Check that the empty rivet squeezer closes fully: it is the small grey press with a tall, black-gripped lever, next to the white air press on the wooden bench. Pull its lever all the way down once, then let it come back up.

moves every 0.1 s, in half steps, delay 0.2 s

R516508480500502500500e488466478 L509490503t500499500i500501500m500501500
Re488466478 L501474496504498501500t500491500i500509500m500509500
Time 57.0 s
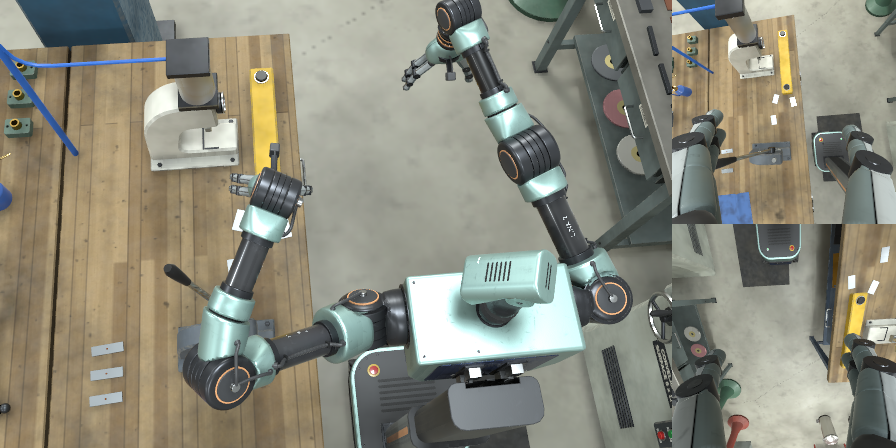C569 R570821465500600500400500491126t500425646i512574647m488574647e612788399 L478796384490589545599513498126t500575645i512426647m488426647e466776289

R516504480 L492458488511494502500t500488500i500512500m500512500
L480440481517488502500t500489500i500511500m500511500
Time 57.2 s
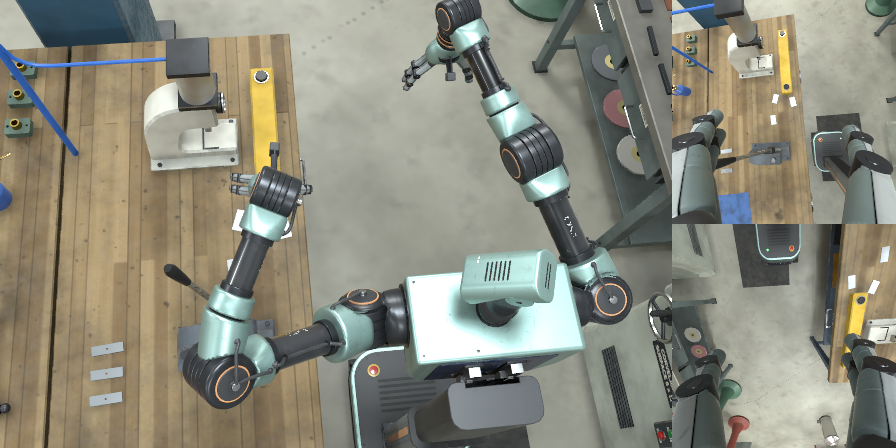C569 R571821465500600499400500491126t500425646i512574647m488574647e612785397 L478796384490589545599513498126t500574646i512427647m488427647e466776289

L467424477523482502500t500491500i500511500m500511500
L459414467526478502500t500493500i500511500m500511500
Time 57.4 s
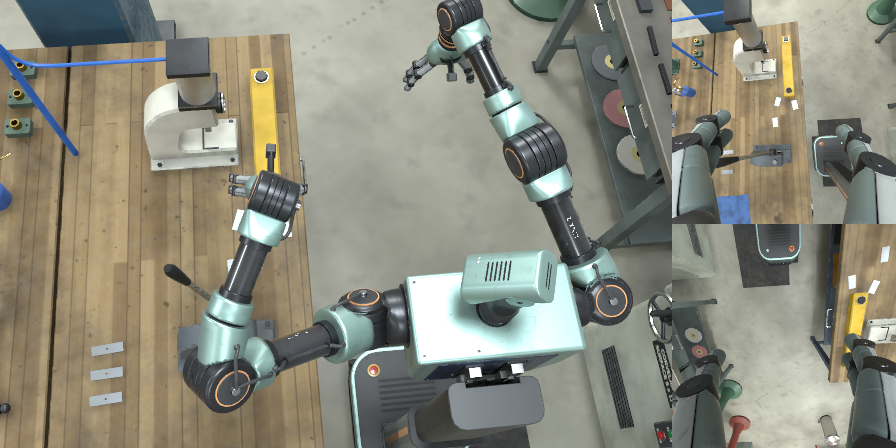C569 R571821464500600500400500491126t500425646i512574647m488574647e612781396 L476792382488586549599513501112t500565646i512436647m488436647e466777288

L456410462527476500500t500494500i500511500m500511500
L455412455527476500500t500494500i500511500m500511500
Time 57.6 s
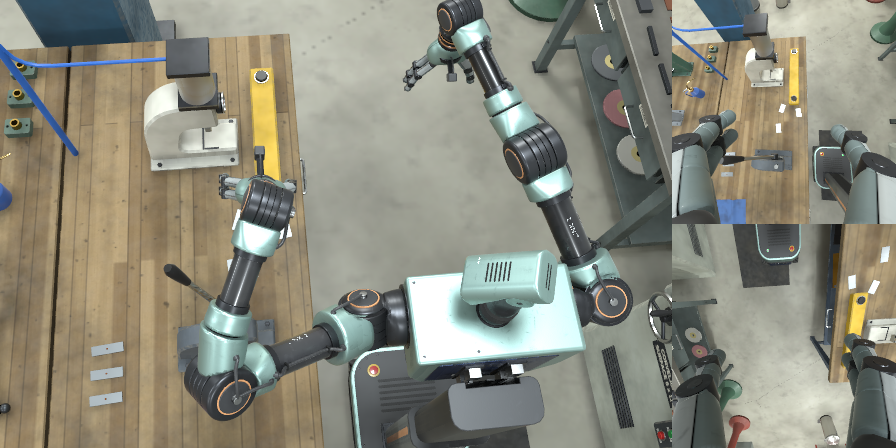C569 R571821464500600500400500491126t500425646i512574647m488574647e612781396 L470783380483581556599513510102t500561646i512442647m488442647e467779285

L453414451525476499500t500494500i500511500m500511500
L449416447525474496500t500493500i500511500m500511500
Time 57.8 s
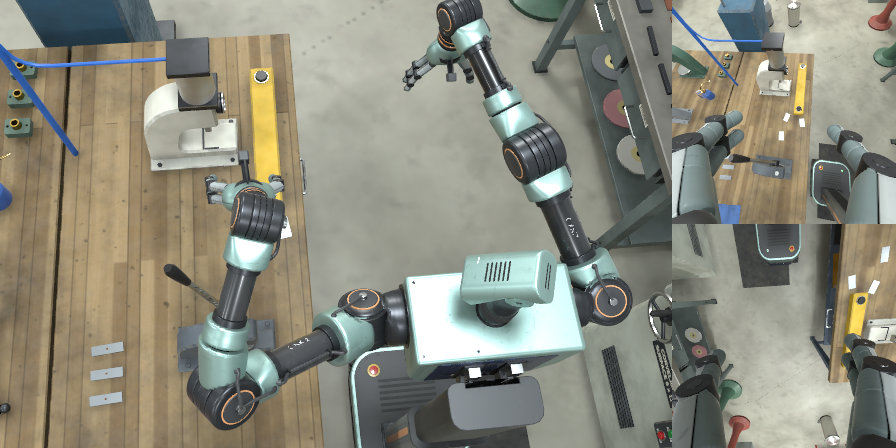C569 R571821464500600500400500491126t500425646i512574647m488574647e612781396 L465774376479576562597511520091t500557646i512448647m488448647e468780282

L449422447523474496500t500492500i500510500m500510500
L446424447521474495500t500491500i500505500m500505500
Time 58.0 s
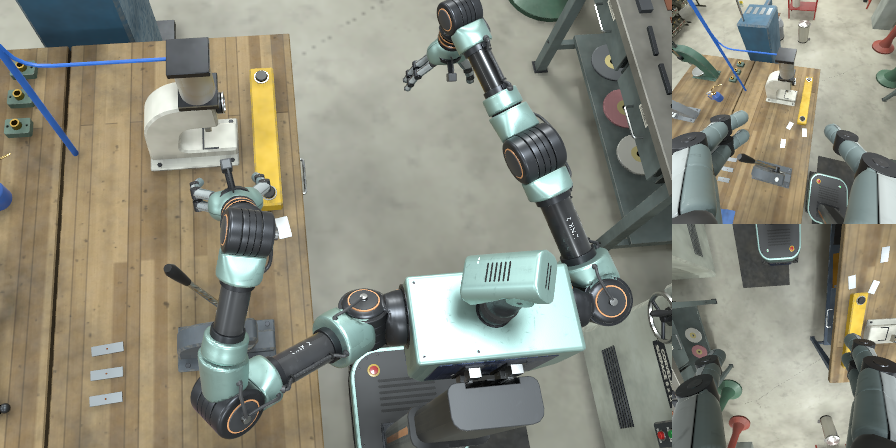C569 R571821464500600500400500491126t500425646i512574647m488574647e612781396 L459765370473570566595508530081t500553646i512455647m488455647e470781279

L446424447521472495500t500491500i500504500m500504500
L447424445520472494500t500491500
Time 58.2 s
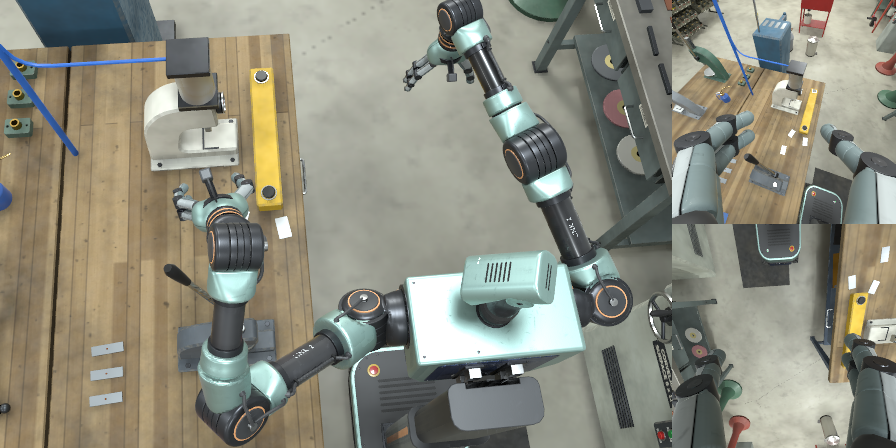C569 R571821464500600500400500491126t500425646i512574647m488574647e612782396 L452757365468565569592503540071t500549646i512460647m488460647e472780276

L447422442518470492500t500500499i500504499m500504499
L453426448515472492500t500492499i500509499m500509499
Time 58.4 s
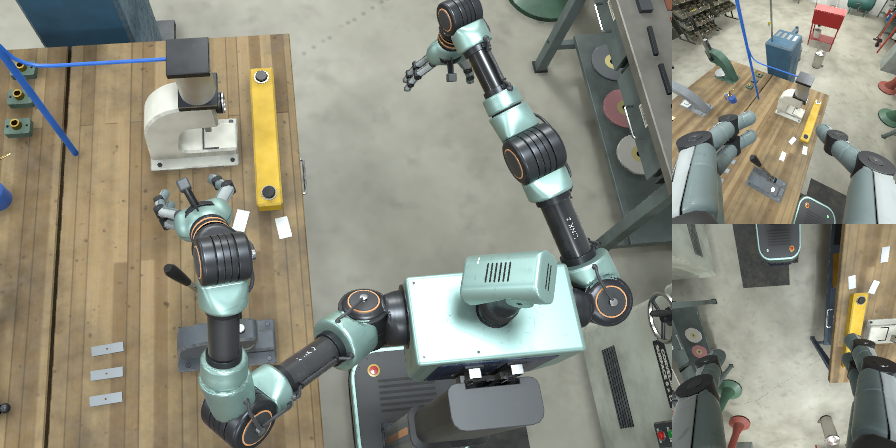C569 R571821464500600500400500491126t500425646i512574647m488574647e612782396 L445749359463561570587497549064t500543646i512462647m488462647e475778274

L460432452513472495500t500497500i500502500m500502500
L470440459511476497500t500489499i500505500m500505500
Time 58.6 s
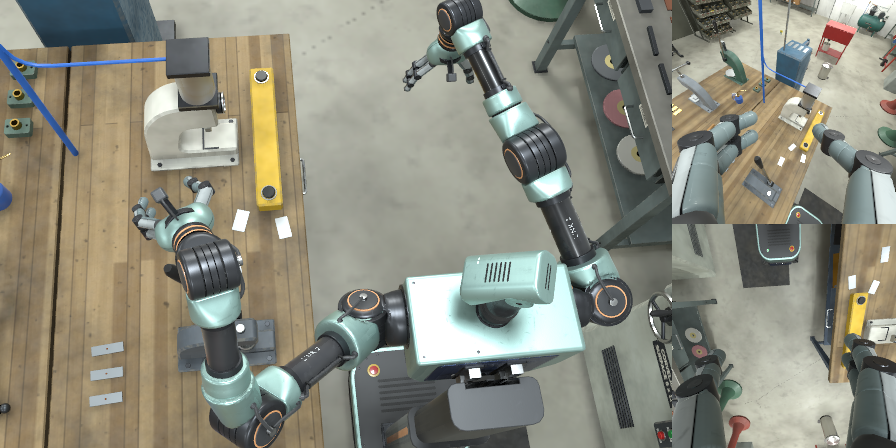C569 R571821464500600500400500491126t500425646i512574647m488574647e612782396 L439741353457558570581490558060t500541646i512464646m488464646e479774272

L480450465508480497500t500501500i500495500m500495500
L491468478504486498500t500502500i500496500m500496500
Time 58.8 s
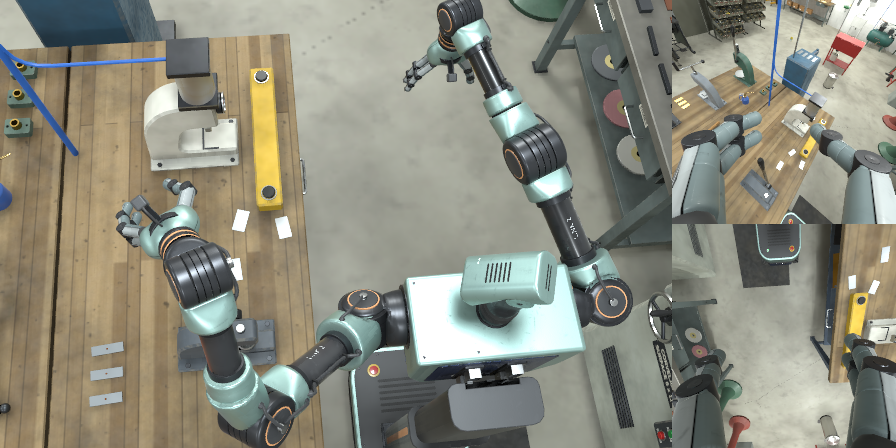C569 R571821464500600500400500491126t500425646i512574647m488574647e612782396 L434734348452556567575486565053t500537645i512467646m488467646e483770272

hold
hold
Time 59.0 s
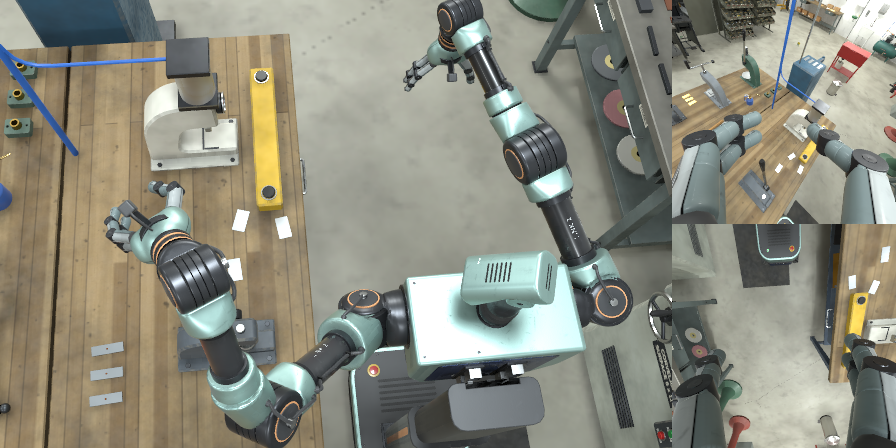C569 R571821464500600500400500491126t500425646i512574647m488574647e612782396 L432729345449555566570483569051t500535645i512466646m488466646e486766273

L504498498
hold
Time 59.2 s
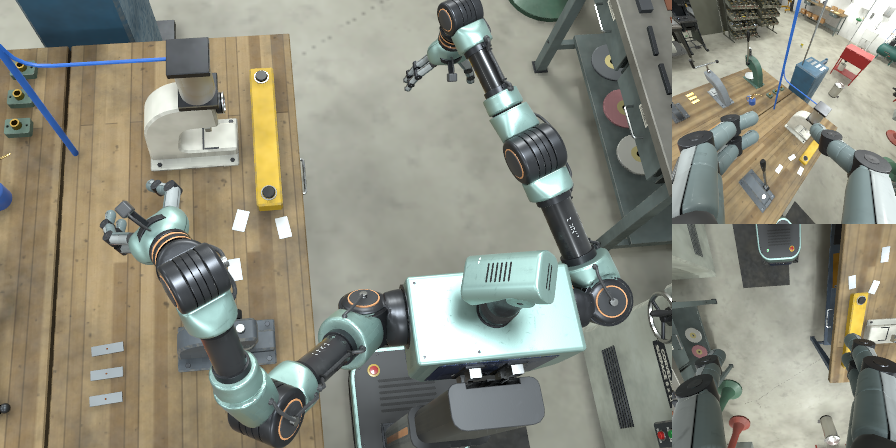C569 R571821464500600500400500491126t500425646i512574647m488574647e612782396 L432729345448555565569483570057t500538645i512464646m488464646e488764273

hold
hold
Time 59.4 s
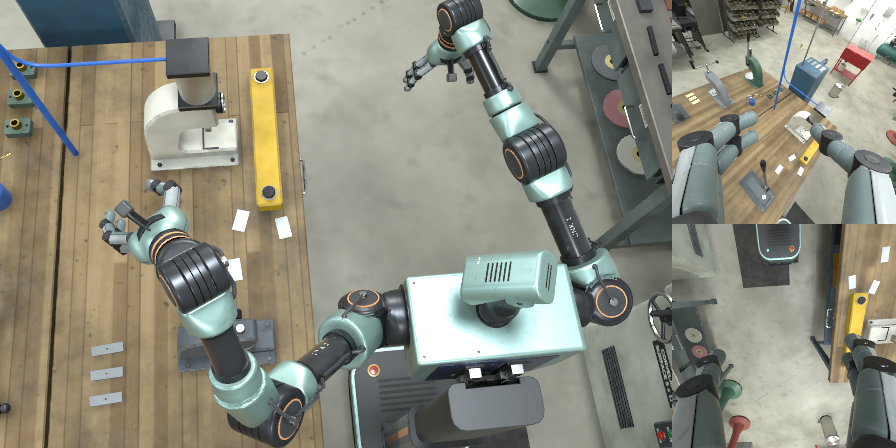C569 R571821464500600500400500491126t500425646i512574647m488574647e612782396 L432728345447555565569483570057t500538645i512464646m488464646e488764274

hold
L510498495
L511498494
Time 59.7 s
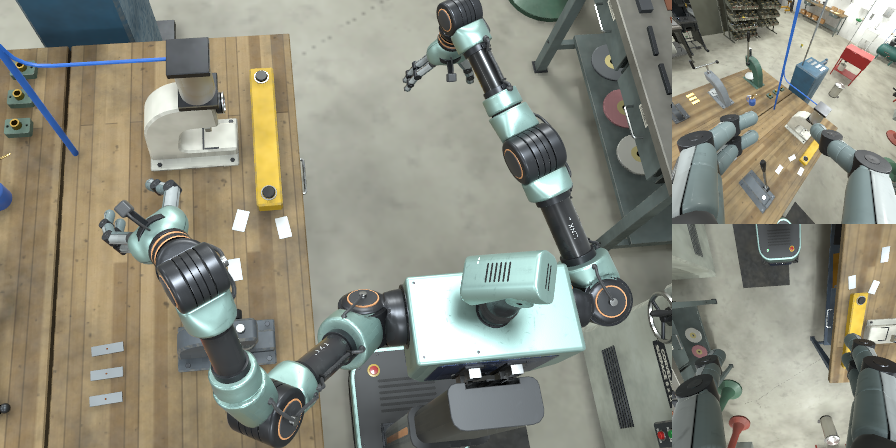C569 R571821464500600500400500491126t500425646i512574647m488574647e612782396 L432728345447555565569483570057t500538645i512464646m488464646e488764274

hold
hold
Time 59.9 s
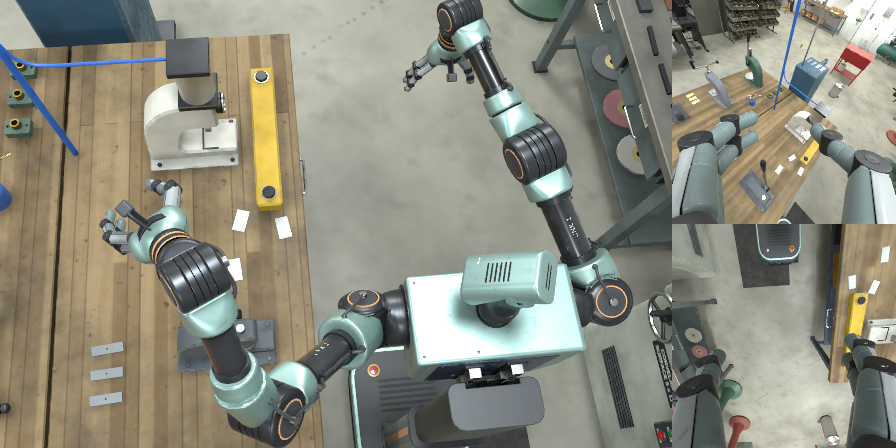C569 R571821464500600500400500491126t500425646i512574647m488574647e612782396 L432728345447555565569483570057t500538645i512464646m488464646e488764273

hold
R511508485 L504500496
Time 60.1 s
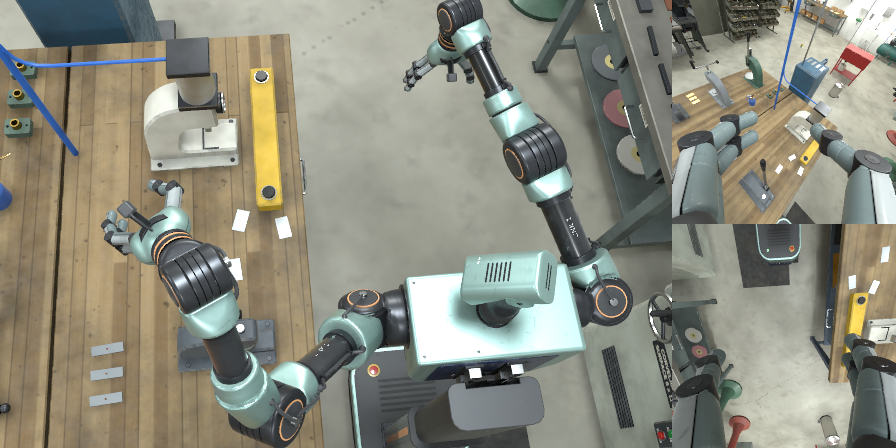C569 R571821464500600500400500491126t500425646i512574647m488574647e612782396 L433728345447555565569483570057t500538645i512464646m488464646e488764273

R511514485e482524499 L506506497e472520512
R511522485e482536499 L506516497e472530512
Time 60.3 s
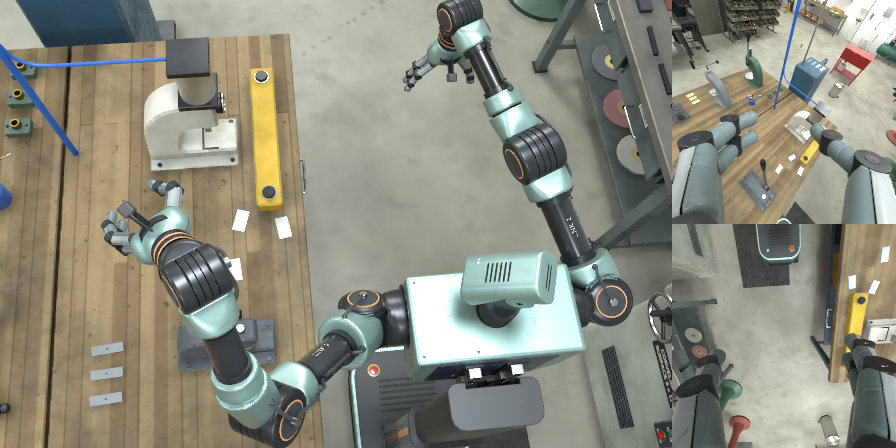C569 R571821464500600500400500491126t500425646i512574647m488574647e612782396 L432728345447555565569483570057t500538645i512464646m488464646e488764273

R511532485e482548499 L506526497e474540514
R511542485e483552498 L506534497e474548514
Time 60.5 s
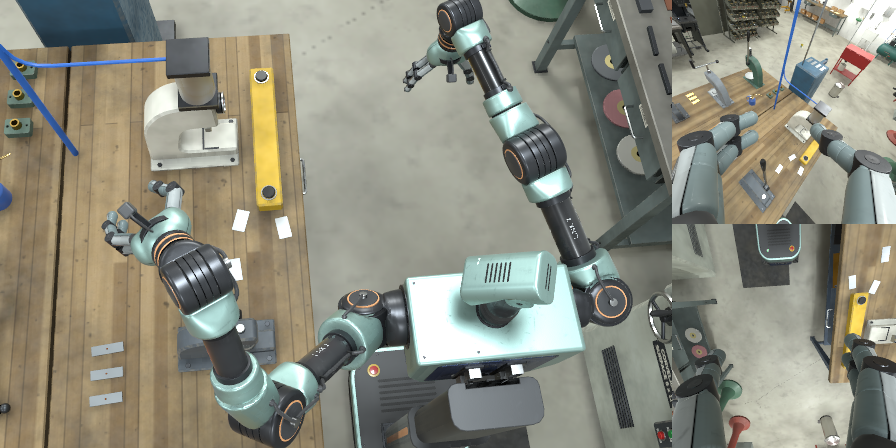C569 R571822464500600500400500491126t500425646i512574647m488574647e612782396 L433730345447555565569484570057t500538645i512464646m488464646e488765273

R511552485e481548494 L506542497e471556511
R511556485e483550495 L504548496e465564508
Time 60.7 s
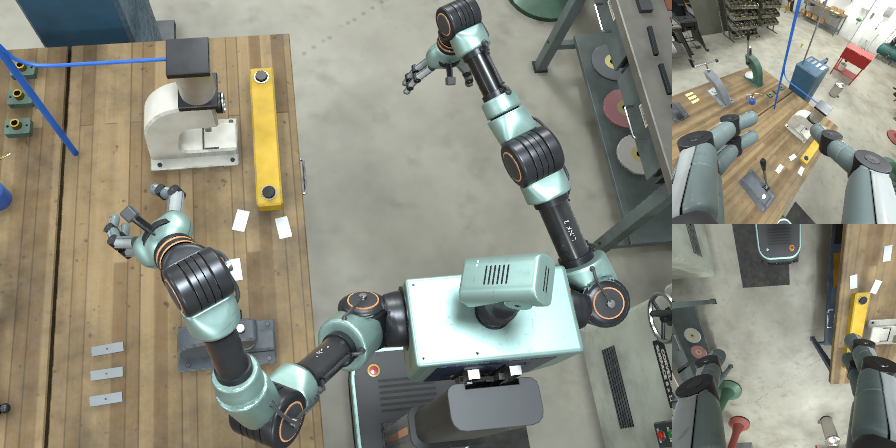C569 R571825464500600500400500491126t500425646i512574647m488574647e612785396 L433733345447555565569483570057t500538645i512464646m488464646e488768273

R512562481e483558498 L504548496e466562510
R516570477e483562501 L504542496e472556512
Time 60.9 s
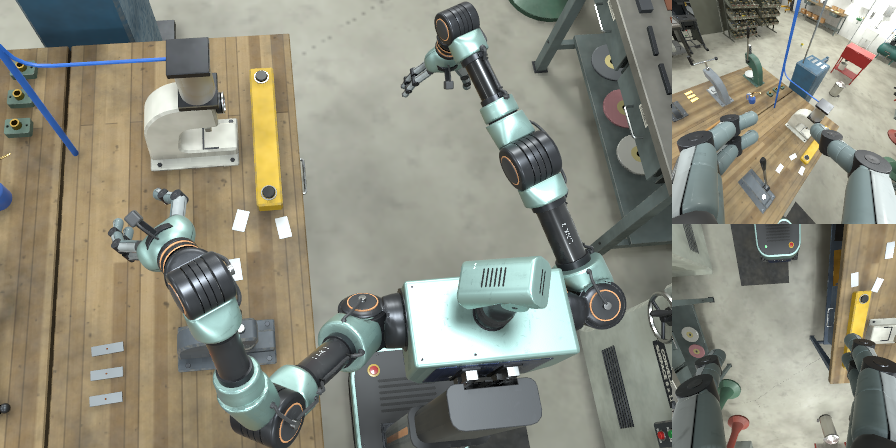C569 R570829465499600502400499491126t500425646i512574647m488574647e612789396 L433738345447555565569483570057t500538645i512464646m488464646e488773273

R518568478e483562501 L506540497e476554514
R519572480e483564501 L507542498e473556511
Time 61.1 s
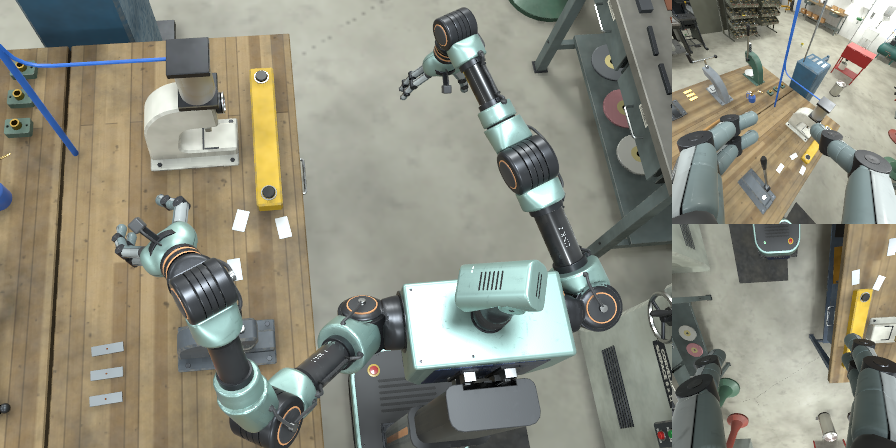C569 R570833465499600503400499491126t500425646i512574647m488574647e612793396 L432743345447555565569483570057t500538645i512464646m488464646e487778272

R519568480e483562501 L507540498e475554512
R518568478e483562501 L506540497e474556514
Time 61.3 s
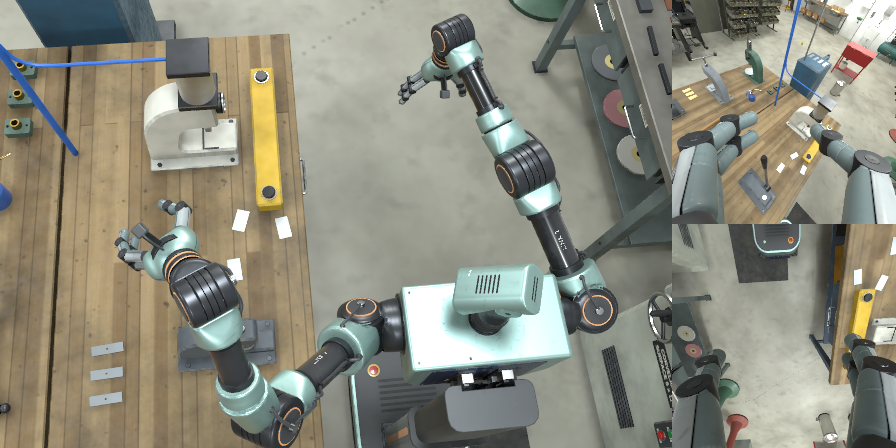C569 R570838465499600503400499491126t500425646i512574647m488574647e612797396 L432748345447555565569483570057t500538645i512464646m488464646e487783272

R516568477e483562501 L504542496e473556511
R515570478e483564501 L504544496e472558512
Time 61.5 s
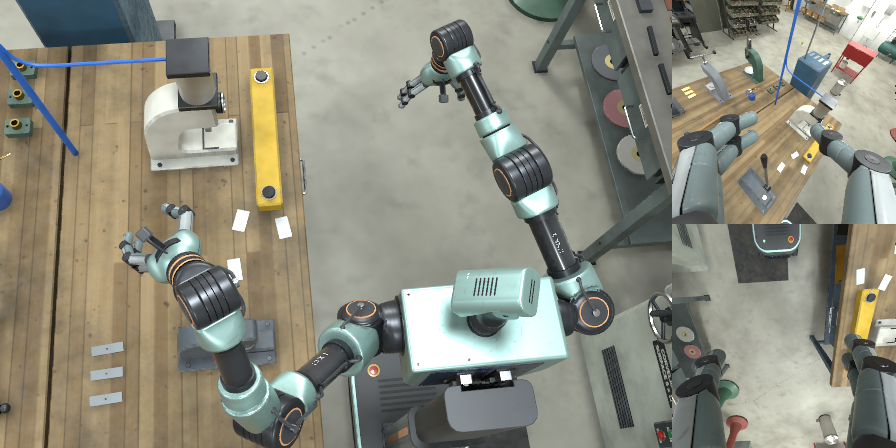C569 R570843465499600502400499491126t500425646i512574647m488574647e612802396 L433752345447555565569483570057t500538645i512464646m488464646e487787272

R516568480e483562501 L504540496e475554512
R516566480e483560501 L506540497e475554512
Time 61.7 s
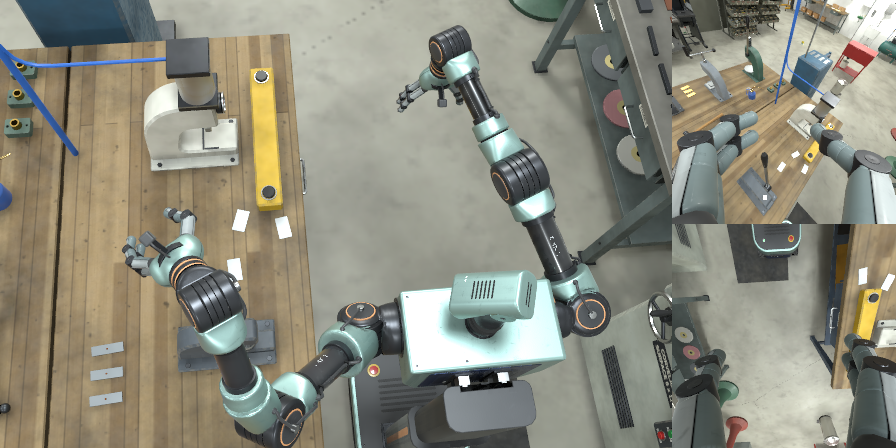C569 R570848465499600502400499491126t500425646i512574647m488574647e612807396 L433757345447555565569483570057t500538645i512464646m488464646e487792273

R518568481e483562501 L507542498e473556511
R516568480e483562501 L506542497e473556511
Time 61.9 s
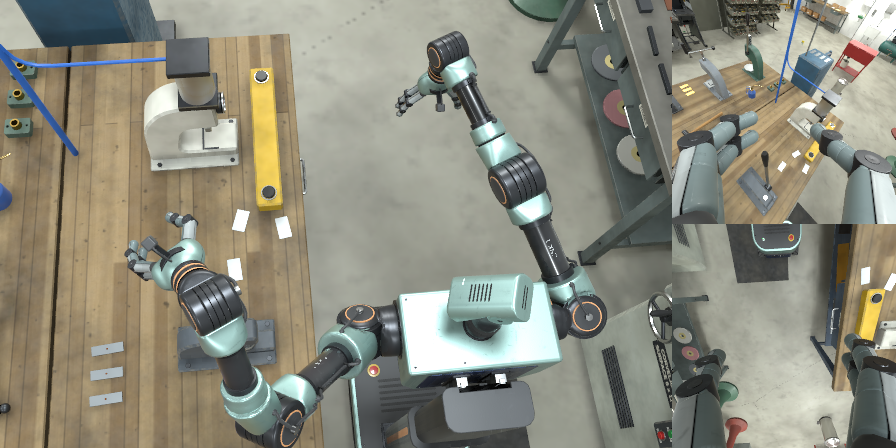C569 R570852465499600502400499491126t500425646i512574647m488574647e612811396 L432762345447555565569483570057t500538645i512464646m488464646e487797273

R516566480e483560501 L504540496e475554512
R516564480e484560499 L504538496e475552512
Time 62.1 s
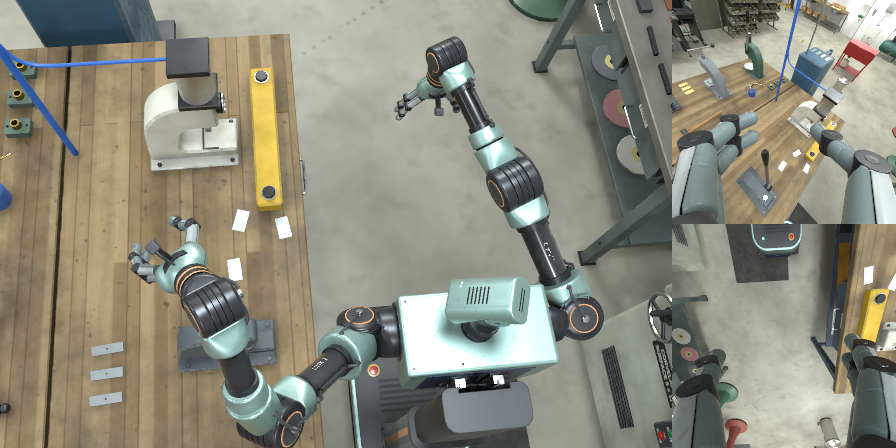C569 R570857465499600502400499491126t500425646i512574647m488574647e612816396 L433767345447555565569483570057t500538645i512464646m488464646e487801272

R516566480e484560499 L506542497e473556511
R516564480e483560501 L504540498e473554511
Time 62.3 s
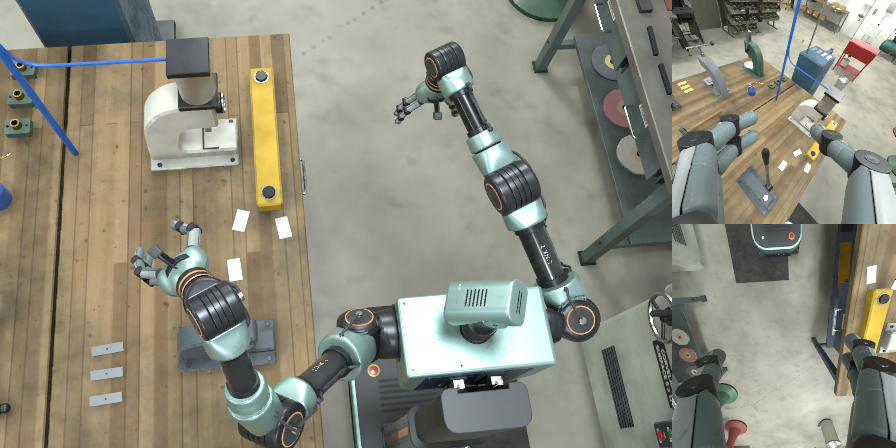C569 R570862465499600502400499491126t500425646i512574647m488574647e612821396 L433771345447555565569483570057t500538645i512464646m488464646e487806273

R516564480496500499500e484560499 L504540498e475554512
R515566481e484562499 L506542497e475556512
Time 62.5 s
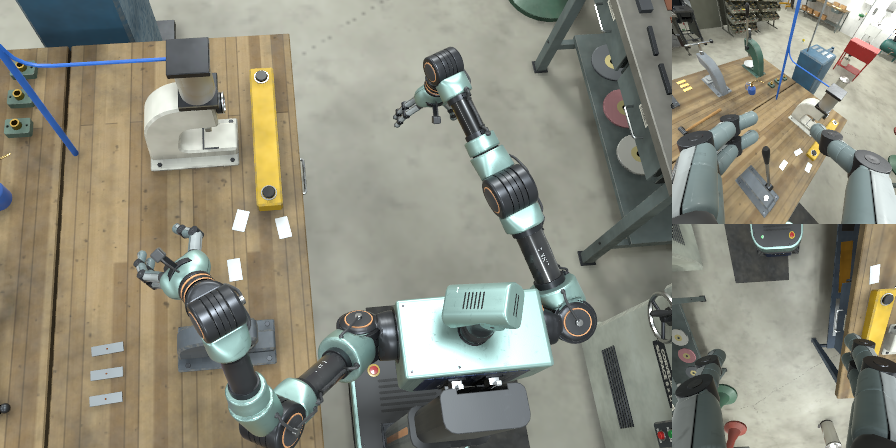C569 R570866465499600502400499491126t500425646i512574647m488574647e612825396 L433776345447555565569483570057t500538645i512464646m488464646e487811273

R515564481e484560499 L506540497e478554512
R515560481e486564500 L504536496e481550515
